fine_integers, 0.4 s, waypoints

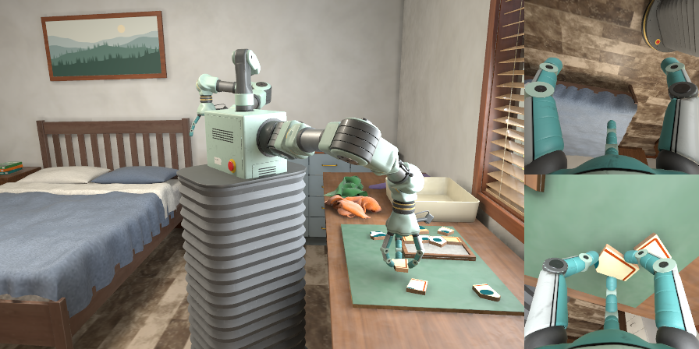R 203 -532 62, -1 1 -100, -70 -71 0, 42, tips 0 -30 146, 26 14 146, -25 14 147. L 165 587 323, 0 0 -100, 0 -100 0, 142, tips 0 82 147, 71 -41 147, -71 -41 147. Base. Camera -708 -1206 584, 54 81 -23, 83 -56 -3
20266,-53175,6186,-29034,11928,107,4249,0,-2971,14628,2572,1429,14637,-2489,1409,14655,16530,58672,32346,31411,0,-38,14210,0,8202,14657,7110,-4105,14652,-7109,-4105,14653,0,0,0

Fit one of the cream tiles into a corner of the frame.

32962,-49342,6652,-19468,24629,27,2883,0,-2534,14482,1884,1079,14408,-1772,1044,14421,16430,58734,32336,31405,-1,-15,14210,0,8202,14656,7110,-4105,14652,-7110,-4106,14652,-4,13,2
